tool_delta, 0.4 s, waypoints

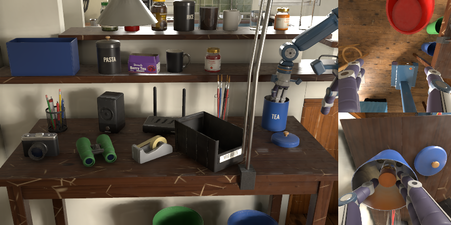R 465 532 1427, -12 99 -3, 4 -3 -100, 38, tips 0 -43 145, 12 14 156, -12 9 155. L 355 282 662, 0 100 0, -3 0 100, 126, tips 0 75 145, 12 -74 147, -12 -74 147. Camera 642, 0 37 93, 100 0 0

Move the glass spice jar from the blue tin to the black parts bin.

R501500503500500500494t500513500i500502501m500500500 L500500500500500500500
